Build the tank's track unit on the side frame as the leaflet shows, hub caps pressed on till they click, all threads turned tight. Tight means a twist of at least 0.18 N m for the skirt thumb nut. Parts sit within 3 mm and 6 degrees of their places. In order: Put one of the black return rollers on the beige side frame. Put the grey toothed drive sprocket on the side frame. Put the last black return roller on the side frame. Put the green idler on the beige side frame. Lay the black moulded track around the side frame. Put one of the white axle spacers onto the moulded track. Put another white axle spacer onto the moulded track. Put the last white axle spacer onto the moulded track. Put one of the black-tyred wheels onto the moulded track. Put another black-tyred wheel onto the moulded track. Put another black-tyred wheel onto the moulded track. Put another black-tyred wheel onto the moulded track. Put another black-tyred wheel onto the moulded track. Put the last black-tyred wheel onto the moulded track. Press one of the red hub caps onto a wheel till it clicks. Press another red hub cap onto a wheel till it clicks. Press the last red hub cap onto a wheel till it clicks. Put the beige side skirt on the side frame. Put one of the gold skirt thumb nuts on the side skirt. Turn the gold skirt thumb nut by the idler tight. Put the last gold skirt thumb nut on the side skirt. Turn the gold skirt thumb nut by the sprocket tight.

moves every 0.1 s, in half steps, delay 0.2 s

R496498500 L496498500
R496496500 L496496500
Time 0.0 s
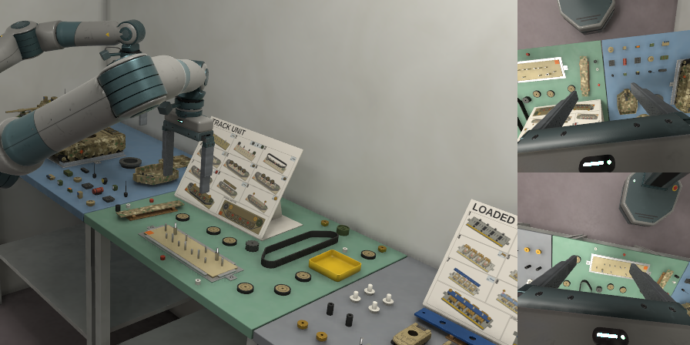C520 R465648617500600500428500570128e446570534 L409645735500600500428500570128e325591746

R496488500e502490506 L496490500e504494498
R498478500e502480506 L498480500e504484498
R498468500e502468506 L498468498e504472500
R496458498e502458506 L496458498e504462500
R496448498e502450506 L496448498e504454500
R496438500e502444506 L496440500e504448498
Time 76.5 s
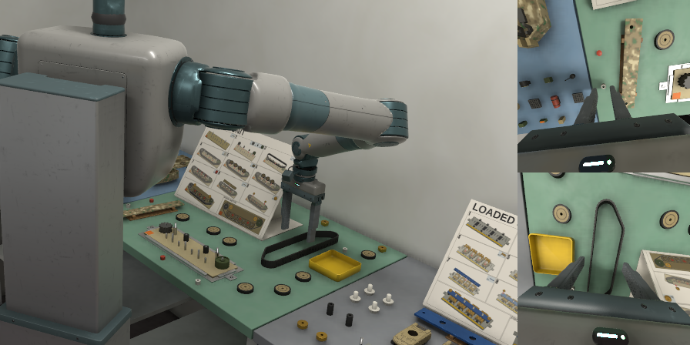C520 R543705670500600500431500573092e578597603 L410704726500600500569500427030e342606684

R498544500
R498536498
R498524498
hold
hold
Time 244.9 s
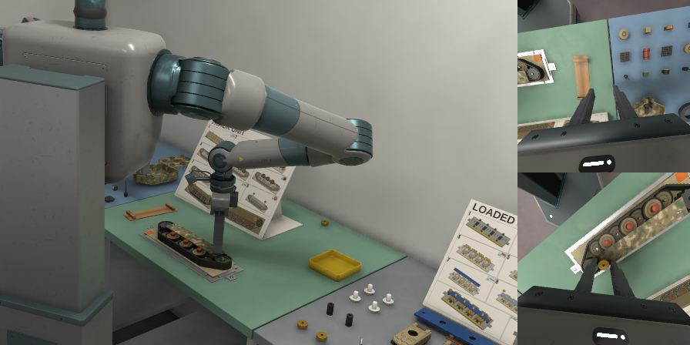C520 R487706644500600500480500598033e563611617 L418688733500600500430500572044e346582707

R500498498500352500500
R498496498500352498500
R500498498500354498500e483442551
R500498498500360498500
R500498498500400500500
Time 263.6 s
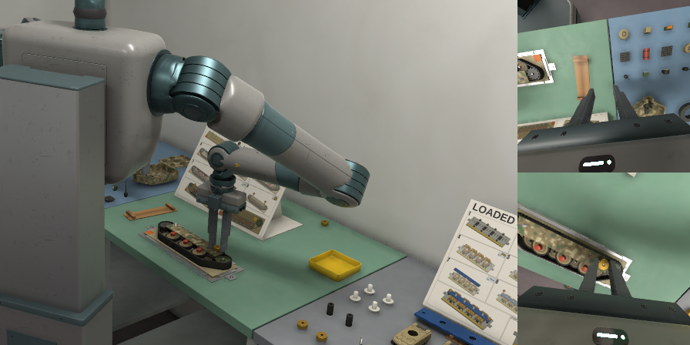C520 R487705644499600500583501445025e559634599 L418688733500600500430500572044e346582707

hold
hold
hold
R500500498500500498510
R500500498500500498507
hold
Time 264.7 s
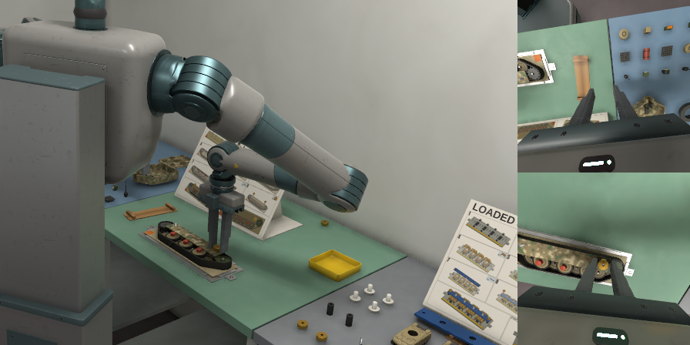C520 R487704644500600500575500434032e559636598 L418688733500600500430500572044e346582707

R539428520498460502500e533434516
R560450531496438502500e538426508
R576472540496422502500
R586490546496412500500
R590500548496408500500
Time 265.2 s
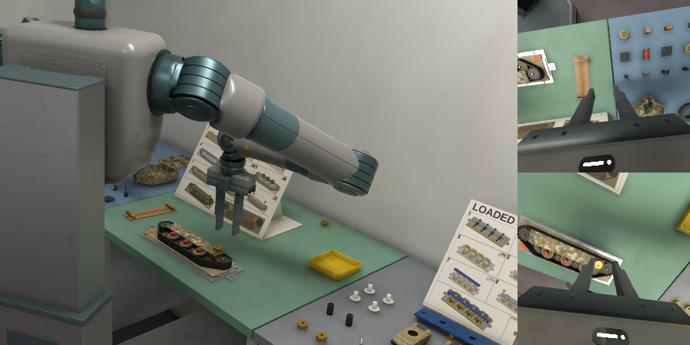C520 R496693649499600499592500460042e565623600 L418688733500600500430500572044e346582707

R591504550494408500500
R593506549494408500500
R591504550496406500500
R593504549496406498500
R593504549498406496500
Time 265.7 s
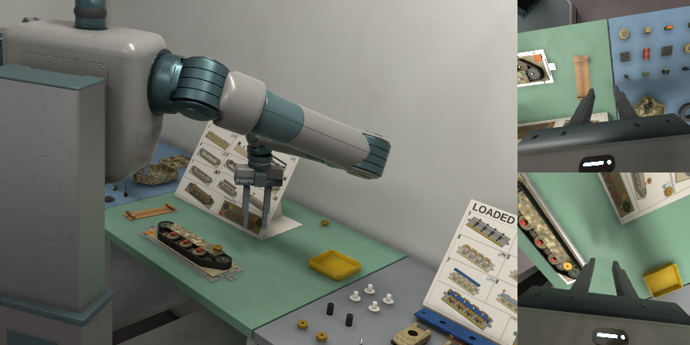C520 R515694660501600494597500525042e570614600 L418688733500600500430500572044e346582707

R593504549498406496500
R593506551498406496500
R593506551498406496500
R593504551498406494500e501476520
R593504551500406494500e501476518
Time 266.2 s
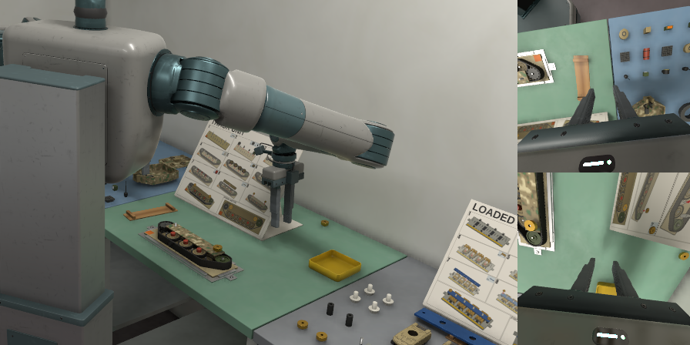C520 R535695671507600495559501580042e571608602 L418688733500600500430500572044e346582707

R593504553500406494500
R591504554500408494500
R591506554502408494500
R591504554502406494500
R591504554504406494500
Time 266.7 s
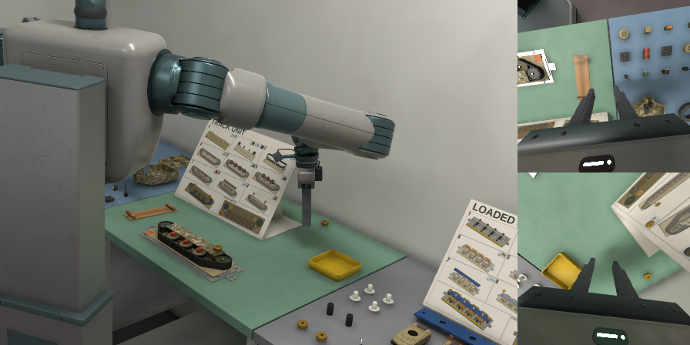C520 R554697682512599500496500600042e571604604 L418688733500600500430500572044e346582707

R589504554504406494500
R587504558504408494500
R579502566504412494500
R552502582504430494500
R519500597504450496500
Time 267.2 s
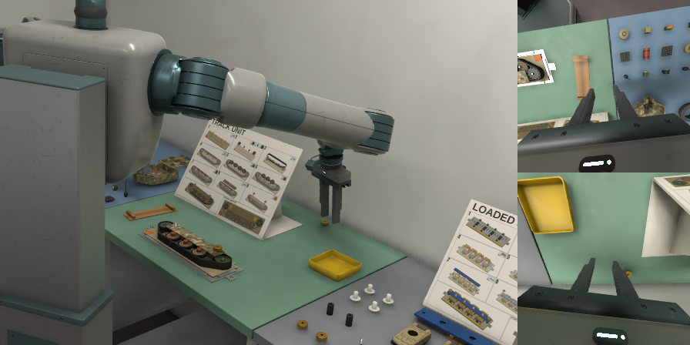C520 R573698694511599510435500576042e571603607 L418687733500600500430500572044e346582707

R487498605504472498500
R469498606
R466506588502496498500
R471514566
R482520537
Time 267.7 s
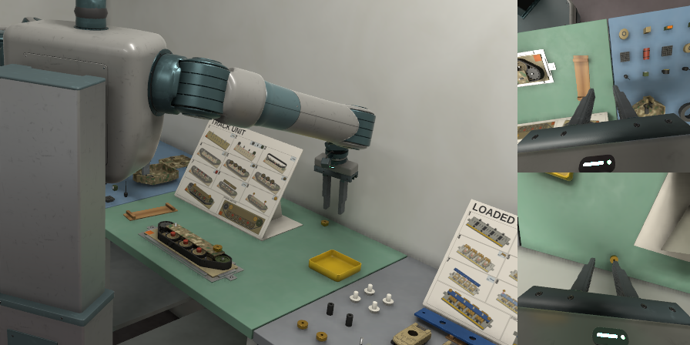C520 R573699715509599514420499560042e560606624 L418688734500600500430500572044e346582707

R491522516
R496518502
R496512500
hold
hold
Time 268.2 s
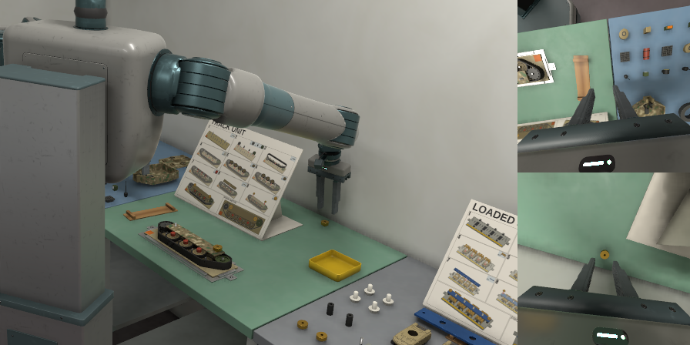C520 R571704720510599514420500560042e555608630 L418687733500600500430500572044e346582707

hold
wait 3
R498496496
hold
hold
hold
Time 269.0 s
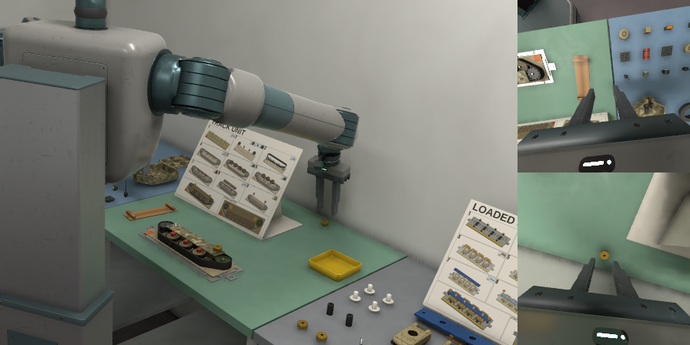C520 R570704720510598514420500560042e555609630 L418688733500600500430500572044e346582707

R498512500
R498526500
R498540500
R498542500
R498538500
R498532498
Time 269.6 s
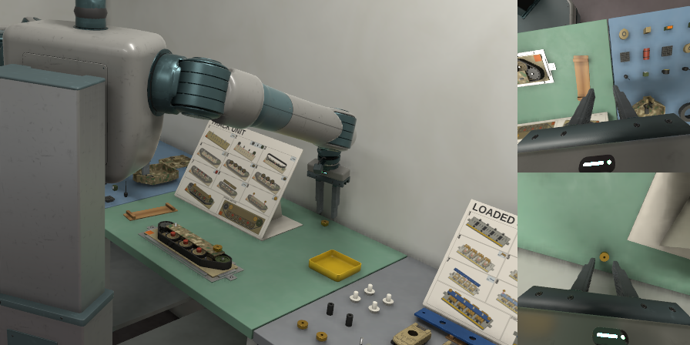C520 R571709720510599514420500560042e552612632 L418688733500600500430500572044e346582707

R498520498
R498508498
hold
R498498496500500500460
R498498496500500500460
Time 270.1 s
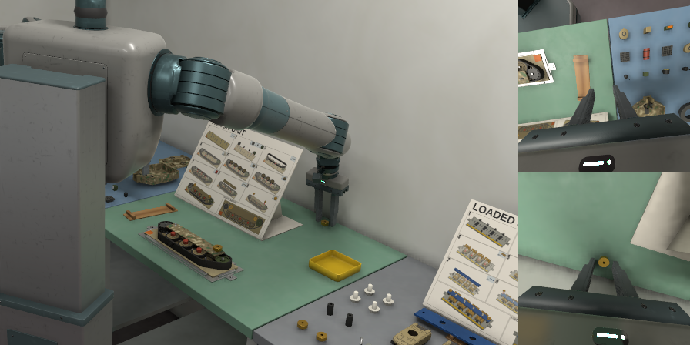C520 R571714721510598514420500560042e550615633 L418688733500600500430500572044e346582707

R498498496500500500469
hold
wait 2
R498468498
R498438496
R502412492
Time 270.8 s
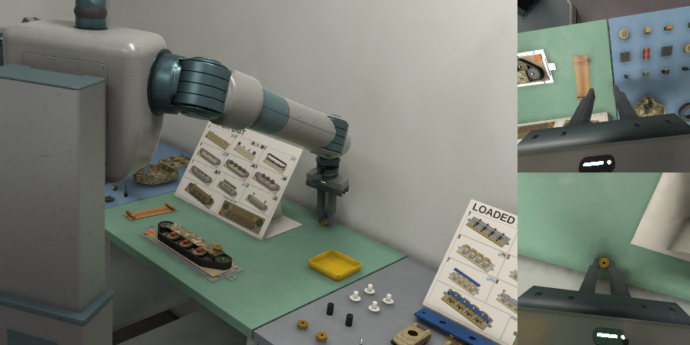C520 R570714720510599514420500560023e550614633 L418688733500600500430500572044e346582707

R503408480
R514428453
R524452425
R533476402
R535488392
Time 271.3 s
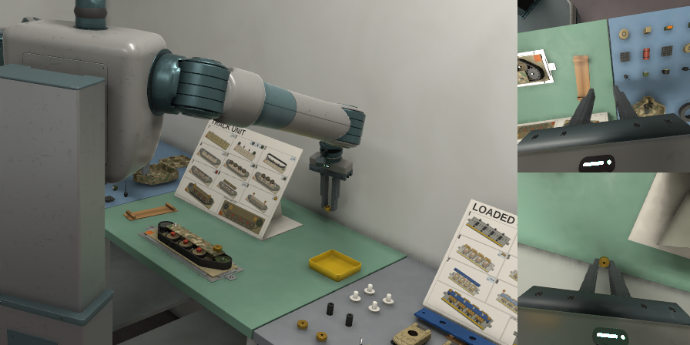C520 R573699715511598514420500560023e561605623 L418688733500600500430500572044e346582707

R520494387
R497492390
R453488400
R414484414
R384480426e518484459
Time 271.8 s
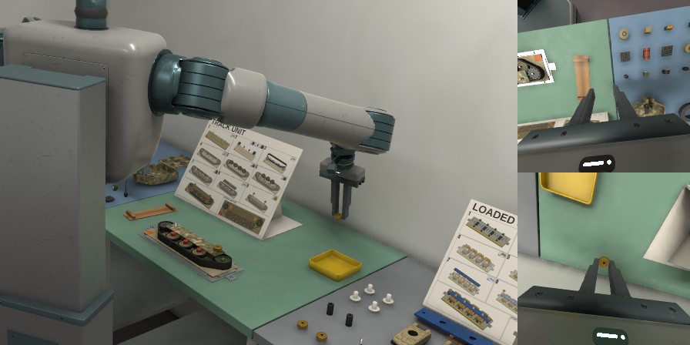C520 R576697693511598515420500560023e573601602 L419687733500600500430500572044e346582707

R374478432
R371478436
R371478434
R369480438
R367480443
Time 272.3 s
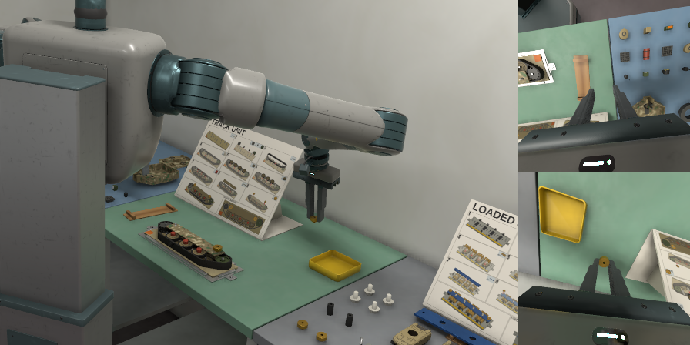C520 R551693678511598515420500560023e576599594 L418688733500600500430500572044e346582707

R364484455
R360486469
R357490487
R356494503
R356496513e443536607
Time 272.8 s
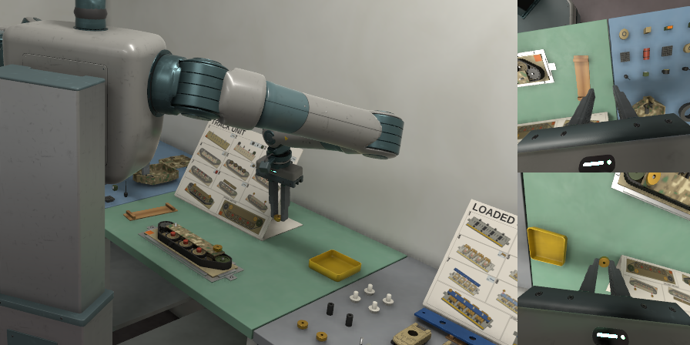C520 R523690669510598514420500560023e573603600 L418687733500600500430500572044e346582707

R357496519
R357496523
R357498523
R357498523
R359498523
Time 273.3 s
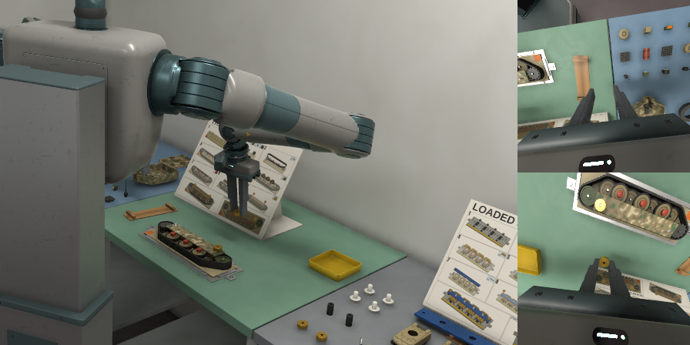C520 R494690673510598514420500560023e560611622 L418688733500600500430500572044e346582707

R359496523
R363498523
R373504520
R391514517
R424530510
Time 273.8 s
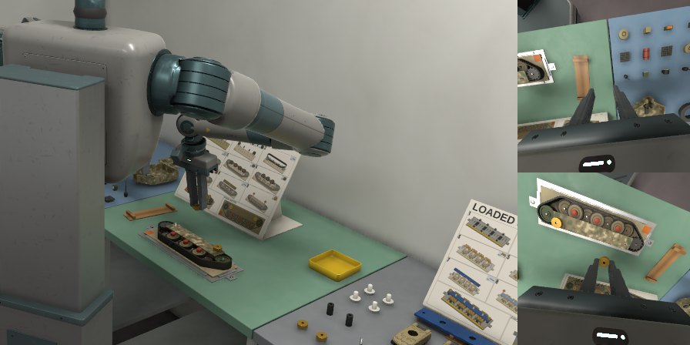C520 R465690678511598514420500560023e538619642 L418688734500600500430500572044e346582707

R456544504
R482546501
R494538498
R500526498
R500516498
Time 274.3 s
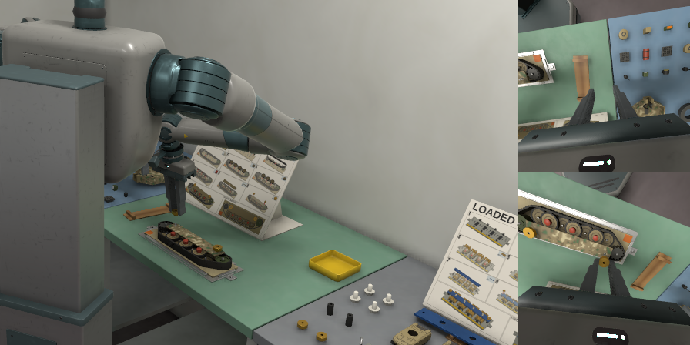C520 R455698680511598514420500560023e529624646 L418688733500600500430500572044e346582707

hold
R500502498
hold
hold
hold
hold
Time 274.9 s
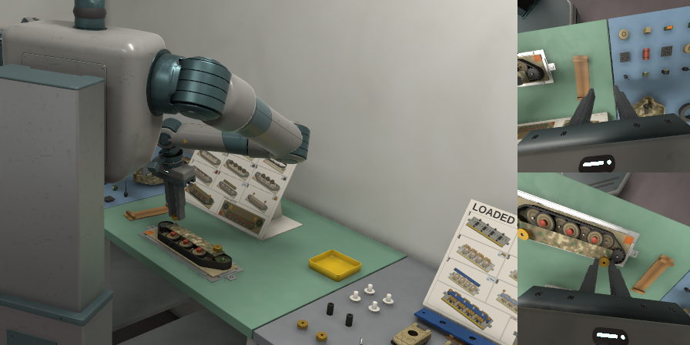C520 R455700680510598514420500560023e528625645 L418688733500600500430500572044e346582707

hold
R502498498
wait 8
R502502500
R502506500
R502510500
R500510498
R500512498
R500512498
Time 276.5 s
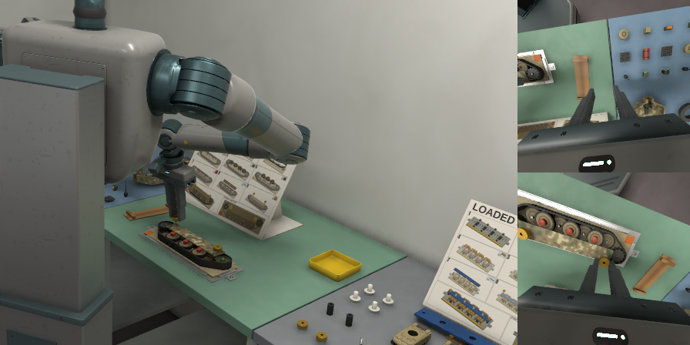C520 R455702680510598514420500560023e529626645 L418688733500600500430500572044e346582707

R500512498
R500510498
R500506498
R500504498
hold
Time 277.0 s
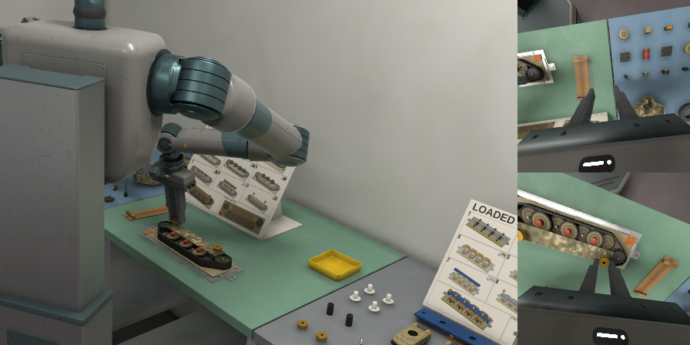C520 R455704680510598514420500560023e528627644 L418688733500600500430500572044e346582707

hold
R502502498500500500511
hold
hold
R500498498
R498498496494500504500
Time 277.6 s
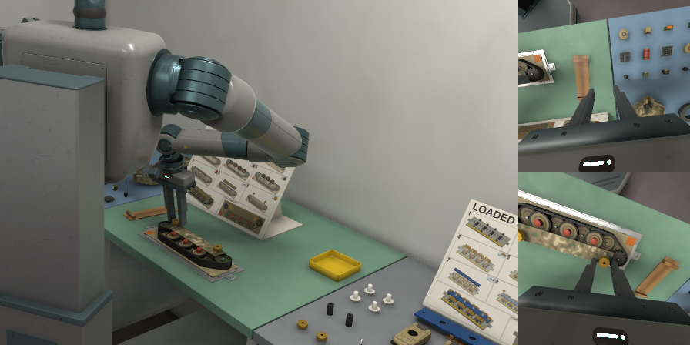C520 R455705680510599514420500560034e528627644 L418688734500600500430500572044e346582707

R496498492485500511500
R496500492479500517500
R494500492479500517500
R496500494485500513500
hold
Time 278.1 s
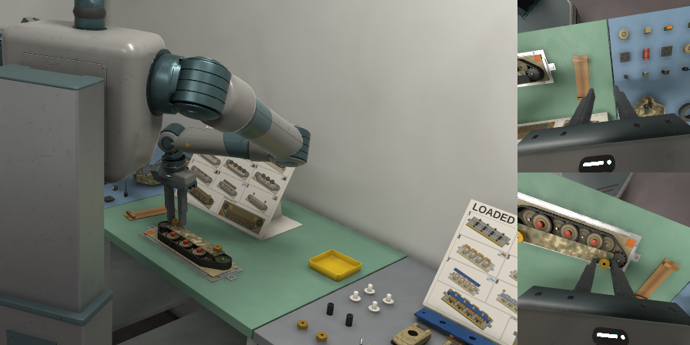C520 R455705679504600506420500560034e530627643 L418688733500600500430500572044e346582707

hold
hold
R500498496500500500466
hold
hold
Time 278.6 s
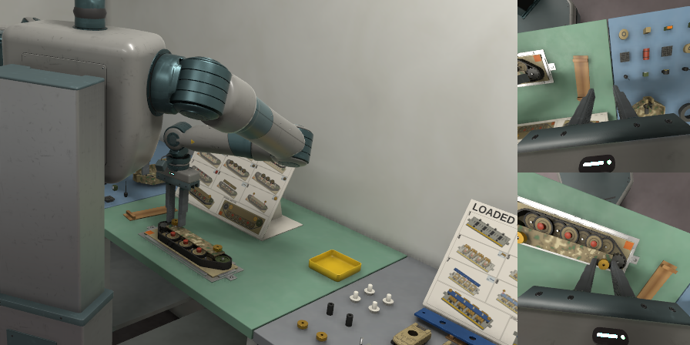C520 R454705679500600500420500560034e530627643 L418688733500600500430500572044e346582707

R500498498
hold
hold
R500500498500546502500
R500500498500592502500
R500500498500626502500
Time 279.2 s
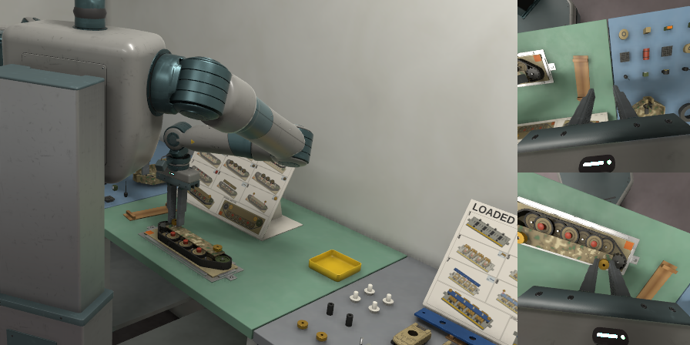C520 R454705679500600500423500564023e530627643 L418688733500600500430500572044e346582707

R500500498500638500500
R500500498500640500500
R500500498500642502500
R500500500500642502500
R500500500500642500500e474560463
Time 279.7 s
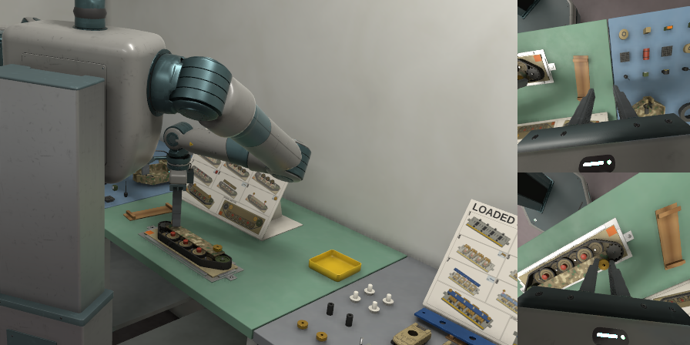C520 R454705679500600500508500600023e528637637 L418688733500600500430500572044e346582707

R500500500500642500500
R500500500500642500500
R500500502500642500500
R500500502502642500500
R502500502502642500500e452560460
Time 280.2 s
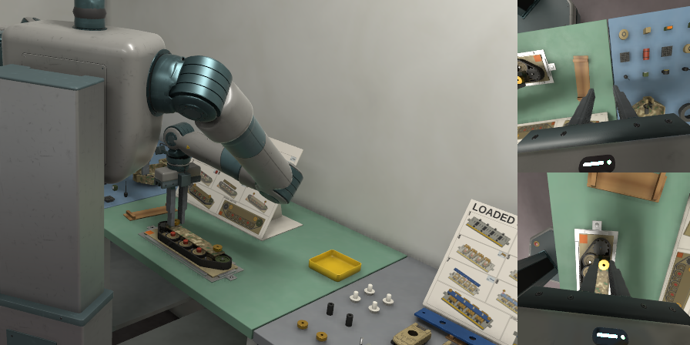C520 R454705678500600499589500545023e522649629 L418688733500600500430500572044e346582707

R502500502502642500500
R502500502502642500500
R502500502502642500500
R504500502502642500500
R504500502500642500500
